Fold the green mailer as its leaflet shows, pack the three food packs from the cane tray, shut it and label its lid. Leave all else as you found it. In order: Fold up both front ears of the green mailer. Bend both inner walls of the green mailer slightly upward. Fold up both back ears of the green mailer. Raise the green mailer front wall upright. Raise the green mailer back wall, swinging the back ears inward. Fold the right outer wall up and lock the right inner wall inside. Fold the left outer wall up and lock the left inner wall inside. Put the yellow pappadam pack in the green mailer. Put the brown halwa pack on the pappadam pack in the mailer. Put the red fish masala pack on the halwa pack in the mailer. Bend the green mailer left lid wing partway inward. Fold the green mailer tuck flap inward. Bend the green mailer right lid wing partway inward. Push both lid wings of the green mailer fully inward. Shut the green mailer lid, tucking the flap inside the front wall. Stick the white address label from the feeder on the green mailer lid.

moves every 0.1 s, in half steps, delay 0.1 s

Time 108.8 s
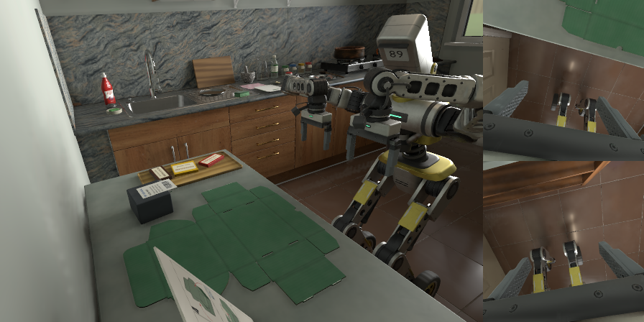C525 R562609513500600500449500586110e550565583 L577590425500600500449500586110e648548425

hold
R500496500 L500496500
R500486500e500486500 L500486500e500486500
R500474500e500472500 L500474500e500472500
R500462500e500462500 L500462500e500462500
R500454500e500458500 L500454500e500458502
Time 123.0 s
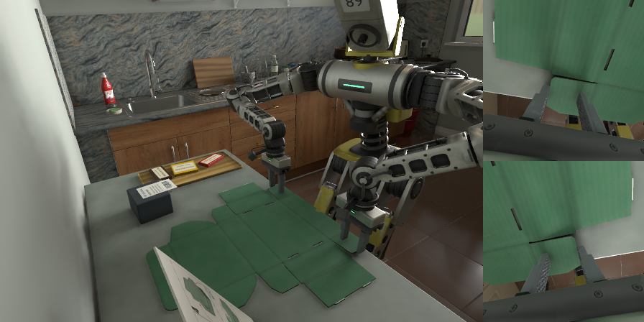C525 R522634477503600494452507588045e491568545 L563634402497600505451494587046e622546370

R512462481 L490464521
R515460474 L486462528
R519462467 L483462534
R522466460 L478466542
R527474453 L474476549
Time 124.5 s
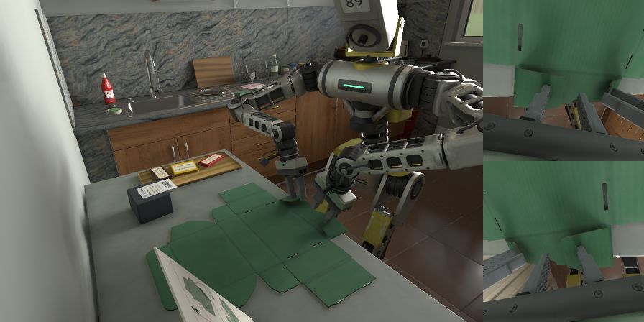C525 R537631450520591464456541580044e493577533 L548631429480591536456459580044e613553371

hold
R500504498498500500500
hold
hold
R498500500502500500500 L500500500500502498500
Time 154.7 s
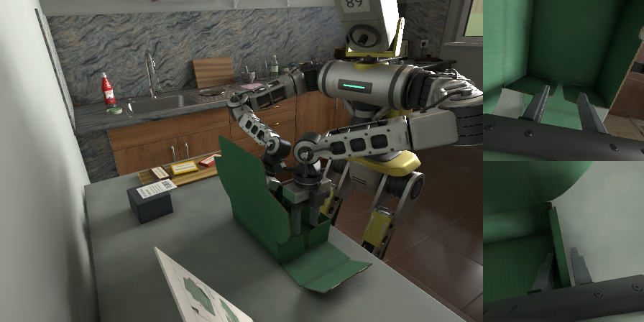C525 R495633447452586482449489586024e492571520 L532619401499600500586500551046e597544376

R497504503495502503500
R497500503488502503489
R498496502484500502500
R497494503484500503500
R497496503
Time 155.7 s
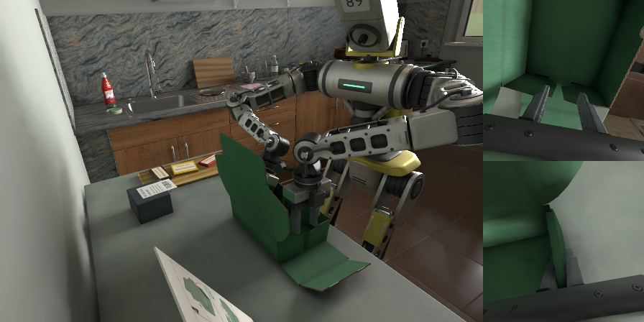C525 R494633447453584473450500587009e491572526 L532620401499600500586500551046e596544376

R498544502
R498548502
hold
hold
hold
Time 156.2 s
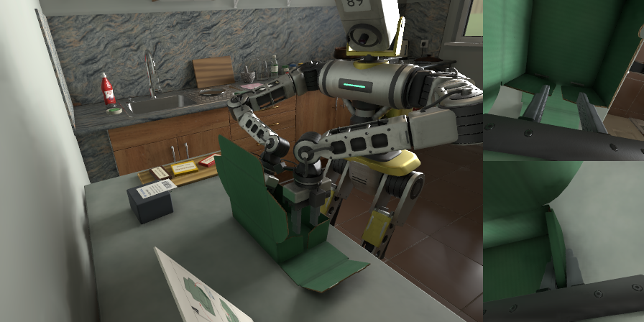C525 R494633447452583473450500587009e492572526 L532619401499600500586501551046e596544376

hold
hold
hold
hold
hold
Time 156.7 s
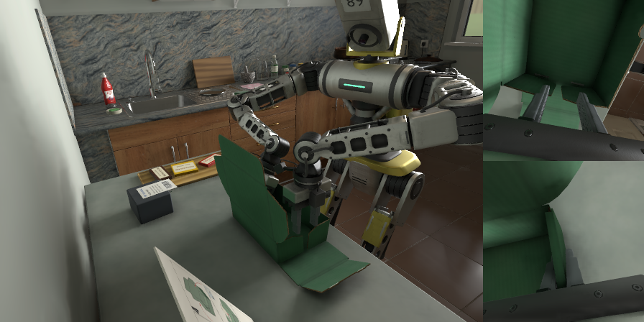C525 R494633446452583473450500587009e492572526 L532619401499600500586501551046e596544376

hold
hold
hold
R498546502
hold
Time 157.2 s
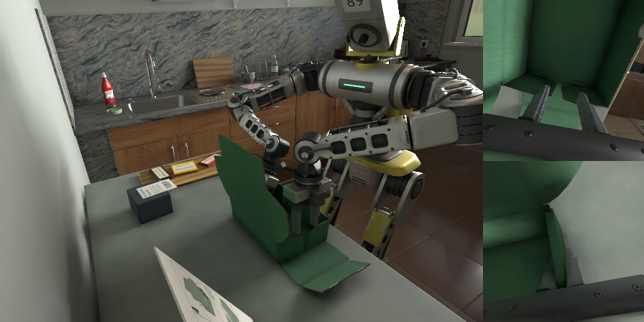C525 R494633446452583473450500587009e492572526 L532619401499600500586501551046e596544376

hold
hold
hold
hold
hold
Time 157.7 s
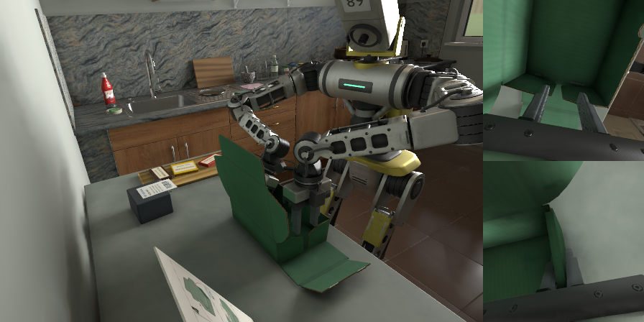C525 R494633446452583473450500587009e492572526 L532619401499600500586501551046e596544376

hold
hold
hold
hold
hold
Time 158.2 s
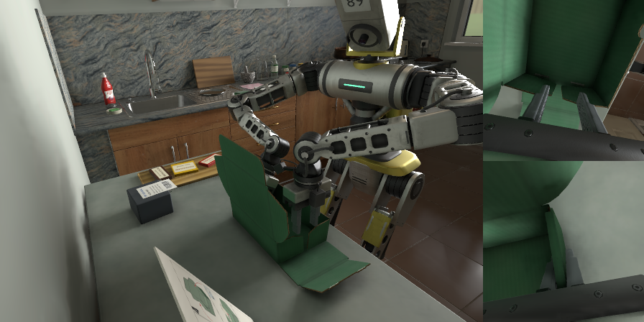C525 R494633446452583473450499587009e492573526 L532619401499600500586501551046e596544376

hold
R498548502
R498552502
R498556502
R498504498500500500500
R495504497
R493502495497500505506
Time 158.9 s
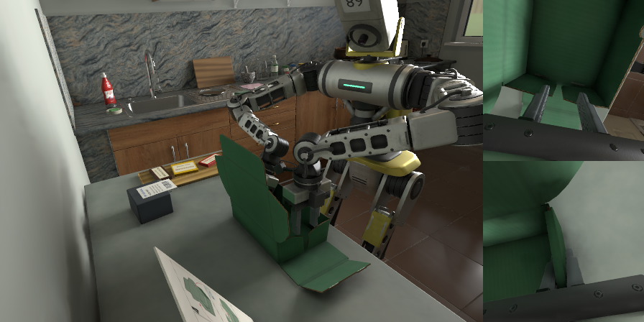C525 R494634446453584474450500587009e491573526 L531620401500600500586500551046e596544376

hold
hold
R500506500500500502510
R500506500498500502506
R500506502
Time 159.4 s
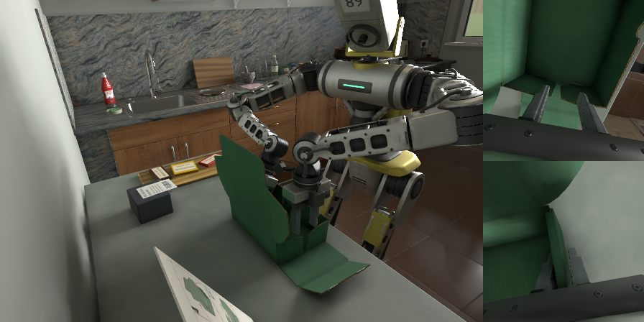C525 R494633446453584473450500587016e492573526 L532619401500600500586500551046e596544376

hold
R500506502500500502509
hold
hold
hold
R500508502501500504500 L503466493500492502497
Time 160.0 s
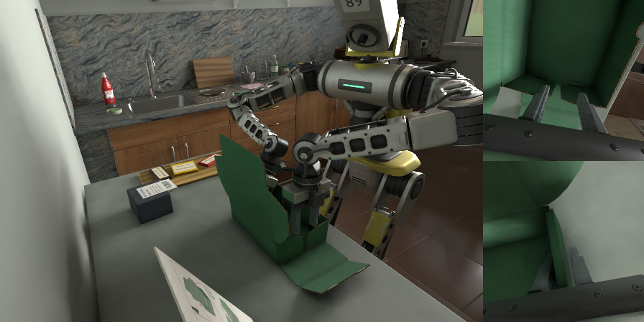C525 R494633446453584473450500587024e492573526 L532620401500600500586500551046e596544376

R499510504503500503500 L507436484501480504500
R499512504505500503500 L513448466502458510490
R499514504505500505500 L520482451505436515484
R499516504505500505500 L524500441506424519500e567498481
R499518506505500505500 L523506440506422519491
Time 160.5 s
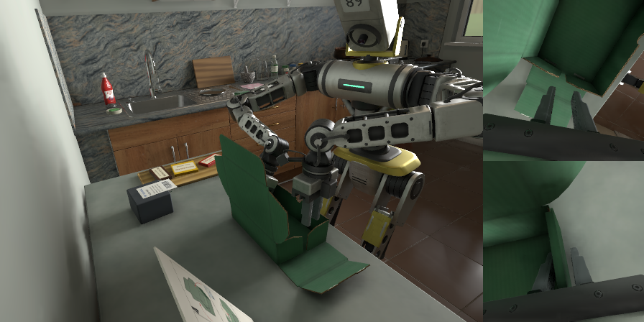C525 R494633446451584476450496587024e492572524 L535610393490600501562505579027e610540372

R499518506505500505500 L523508438506424517500
R499520506506500507500 L523508438506424517492
R497522507 L523506438504422518500
R497524507504500507500 L525508437504422518490
R498526509506500507500 L524514433505424521500e549508499
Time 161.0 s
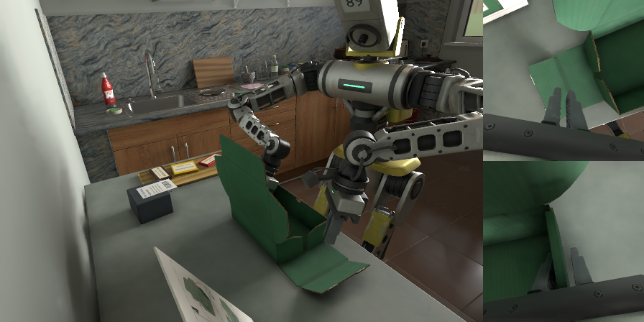C525 R493634447450584479450492586024e492573523 L542612376475597492493506600000e626543370

R498528509506500507500 L519526430501430524500
R498528509506500507500 L510552432494452530500
R498528509506500507500 L501570440489476533500
L499550466491490523500
R497528507500500508500 L497518488
